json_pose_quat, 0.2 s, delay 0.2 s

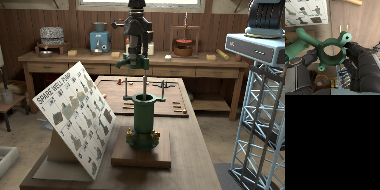R 668 10 1157, -1 -2 -100, -38 -93 2, 73, tips 0 -50 176, 30 35 178, 0 46 178, -30 33 178. Base. Camera 859 985 1392, -21 -90 -37, -98 21 2
{"arm": {"position": [0.668, 0.010, 1.157], "rotation": [0.011, 0.981, -0.193, -0.002], "gripper": 0.073, "thumb": [0.000, -0.050, 0.176], "index": [0.030, 0.035, 0.178], "middle": [0.000, 0.046, 0.178], "ring": [-0.030, 0.033, 0.178]}, "base": [0.000, 0.000, 0.000]}

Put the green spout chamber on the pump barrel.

{"arm": {"position": [0.675, 0.113, 1.220], "rotation": [0.006, 0.999, -0.042, 0.002], "gripper": 0.059, "thumb": [0.000, -0.019, 0.169], "index": [0.030, 0.017, 0.173], "middle": [0.000, 0.028, 0.175], "ring": [-0.030, 0.017, 0.174]}}
